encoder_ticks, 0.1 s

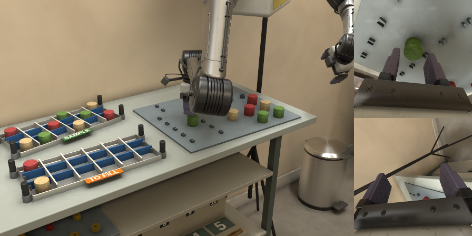R joints -62 34 -77 108 -75 -114 57, -250 -231 159, 37 -62 -69, -49 50 -71, 94. L joints -14 36 -51 132 10 -95 58, 153 157 71, 0 0 -100, -2 -100 0, 47. Torso joints 561. Base. Camera -371 1382 644, 39 -82 -42, -90 -43 0
1346,2438,1172,3275,1196,746,2697,94,1891,2461,1471,3553,2167,968,2713,47,561,0,0,2048

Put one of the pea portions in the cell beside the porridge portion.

1346,2438,1172,3275,1195,746,2697,94,1888,2459,1469,3529,2163,992,2709,47,561,0,0,2048
